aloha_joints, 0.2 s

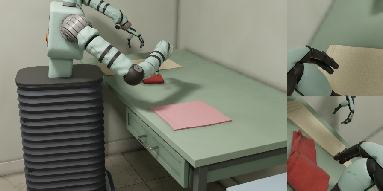R joints 49 34 -40 97 105 -66 -22, 470 5 890, 3 34 -94, 6 94 34, 81, tips 13 -9 104, 18 85 106, 4 87 105. L joints 44 107 -54 126 82 -36 42, 430 362 933, 0 0 -100, -96 30 0, 54, tips 13 -6 104, 18 -73 105, 3 -73 105. Torso joints 232. Base. Camera -10 -1937 1445, 20 92 -33, 98 -21 0
[0.771, 1.860, -0.946, 2.192, 1.433, -0.636, 0.726, 0.67, 0.013, -0.006, 0.104, 0.018, -0.073, 0.105, 0.003, -0.073, 0.105, 0.854, 0.596, -0.695, 1.698, 1.826, -1.155, -0.382, 1.00, 0.013, -0.009, 0.104, 0.018, 0.085, 0.106, 0.004, 0.087, 0.105, 0.232, 0.000, 0.000, 0.000]

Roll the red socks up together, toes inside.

[0.771, 1.858, -0.946, 2.191, 1.433, -0.638, 0.726, 0.67, 0.013, -0.005, 0.104, 0.018, -0.073, 0.105, 0.003, -0.073, 0.105, 0.723, 0.561, -0.603, 1.657, 1.933, -1.094, -0.620, 1.00, 0.013, -0.009, 0.104, 0.018, 0.087, 0.105, 0.004, 0.088, 0.105, 0.232, 0.000, 0.000, 0.000]
